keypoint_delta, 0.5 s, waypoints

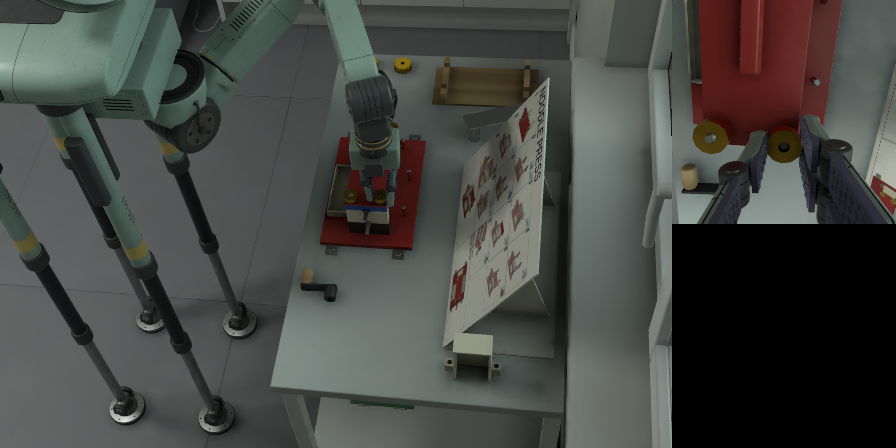R -72 1424 1126, 0 100 1, 100 0 -7, 24. Base. Camera 1560, -9 80 59, 99 11 0

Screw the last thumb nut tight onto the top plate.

R500501500520500523479500477 B500500500
